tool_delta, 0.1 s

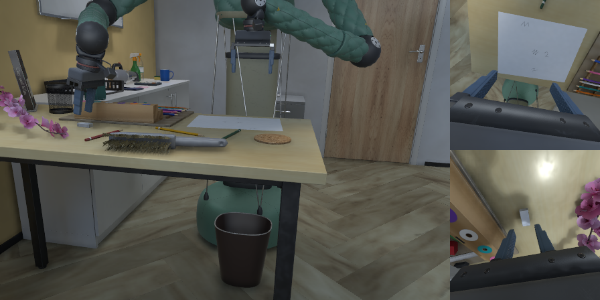R -417 166 996, -24 97 6, -25 0 -97, 40. L 90 46 1144, 0 100 0, -98 0 18, 110. Base. Camera 958, 1 27 96, 100 -2 0

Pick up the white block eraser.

R504501508501500504500 L500500500500500500500 B500500500
